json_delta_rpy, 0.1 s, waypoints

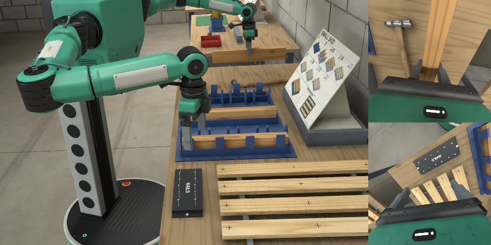R 556 -431 234, 0 0 -100, 0 100 0, 110. L 491 646 149, 1 0 -100, -31 95 0, 38. Base. Camera 874 -1326 749, -32 83 -45, 94 33 -6

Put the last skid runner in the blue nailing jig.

{"right": {"position": {"x": 0.0, "y": 0.1, "z": 0.0}, "rotation": {"roll": 0.1, "pitch": -0.2, "yaw": 0.0}}, "left": {"position": {"x": -8.7, "y": -76.0, "z": 0.2}, "rotation": {"roll": -0.5, "pitch": 0.1, "yaw": 0.1}, "grip": 0.00}, "base": {"forward": 0.1, "left": 0.3, "turn_left": 0.0}}
